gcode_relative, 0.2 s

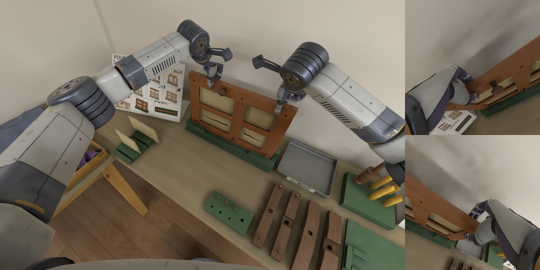R 588 -222 313, 0 0 -100, 87 -49 0, 42, tips 15 19 124, 24 75 125, 6 76 125, -10 41 66, -21 39 60. L 714 3 308, 0 0 -100, -87 50 0, 19, tips 13 -31 125, 21 -65 128, 3 -65 128, -10 -40 66, -22 -39 59. Base. Head 4 50. Camera 127 5 697, 64 5 -77, 7 -100 0

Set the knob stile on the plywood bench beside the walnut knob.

T1 G91 G1 X0.0 Y-0.4 Z-2.6
T2 G91 G1 X0.0 Y0.0 Z0.0 A0.0 B0.0 C0.0 S3.9
